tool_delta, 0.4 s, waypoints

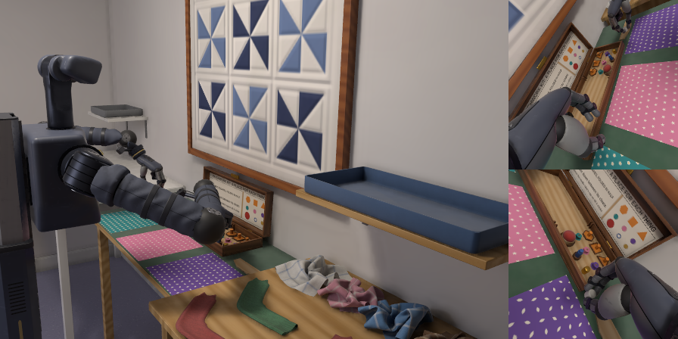R -125 618 1598, 0 100 -1, 41 1 91, 7, tips 15 37 124, 24 59 125, 6 59 125, -10 42 56, -22 42 51. L -408 528 1900, 0 100 0, -98 0 21, 29, tips 14 -25 125, 24 -69 125, 7 -69 125, -10 -40 66, -21 -39 60. Base. Camera 705, 0 23 97, 100 -1 0

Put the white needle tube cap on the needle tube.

R536582496499500506493t501510497i499495499m500495498r500500500l501499501 L500500500500500500501t500500500i500500500m500500500r500500500l500500500 B500500500
